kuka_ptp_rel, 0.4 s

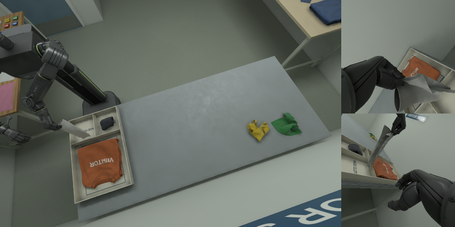R joints 73 70 -96 116 71 -15 5, 501 -180 201, 25 27 -93, 63 68 37, 41, tips 13 12 105, 18 65 105, 4 66 106, -10 66 102, -24 67 92. L joints 124 27 -129 114 58 -64 87, 552 115 312, 16 25 -96, -98 10 -14, 0, tips 12 -32 105, 21 -38 104, 2 -39 106, -10 -38 102, -23 -40 92. Torso joints 801. Base. Camera 1002 782 1187, -36 3 -93, 27 96 -7

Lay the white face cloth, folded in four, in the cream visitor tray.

R: PTP_REL {A1 0.04, A2 0.07, A3 0.05, A4 0.12, A5 -0.05, A6 -0.08, A7 0.08}
R: GRIP(41.1)
L: PTP_REL {A1 -6.27, A2 -0.07, A3 1.17, A4 -1.69, A5 -5.34, A6 -1.16, A7 1.57}
